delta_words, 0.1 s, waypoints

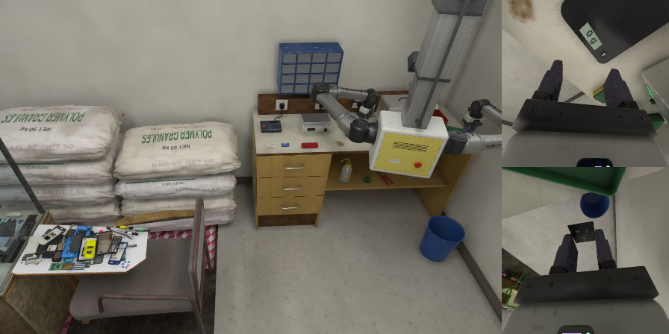R 1344 1202 1729, 0 100 -1, 100 0 -4, 30. L 725 1198 1853, -4 100 7, 73 -2 68, 64. Base. Camera 2156, 0 66 76, 100 0 0

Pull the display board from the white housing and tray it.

R right 4 down 5 away 4 tipaway 0 close 3 L down 1 B500500500
